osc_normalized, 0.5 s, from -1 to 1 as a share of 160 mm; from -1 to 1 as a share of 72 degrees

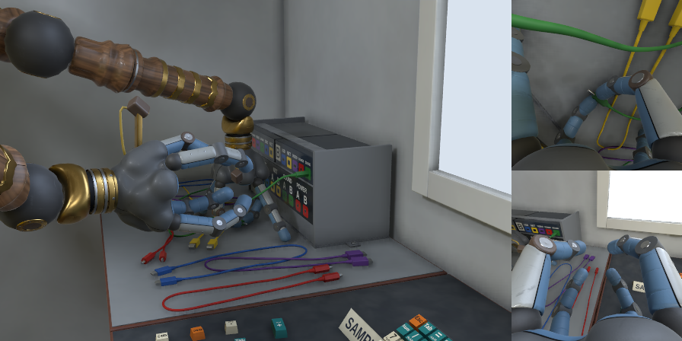R 642 -302 1010, 96 26 -8, 13 -70 -70, 55, tips 0 -37 179, 37 0 179, 0 37 179, -37 0 179. L 751 68 805, 0 0 -100, -89 -46 0, 6, tips 0 12 162, 135 0 167, 0 -13 161, -137 0 165. Base. Camera 460 -1056 1209, 27 93 -23, 96 -29 -3

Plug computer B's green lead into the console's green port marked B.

[0.000, 0.000, 0.000, 0.000, 0.000, 0.000, 0.44, 0.000, 0.000, 0.000, 0.000, 0.000, 0.000, 0.000, 0.000, 0.000, 0.000, 0.000, 0.000, -0.031, 0.017, 0.304, 0.000, 0.000, 0.000, 1.00, 0.000, 0.023, 0.017, -0.028, 0.000, 0.019, 0.000, -0.049, 0.034, 0.039, 0.001, 0.025, 0.000, 0.000, 0.000]
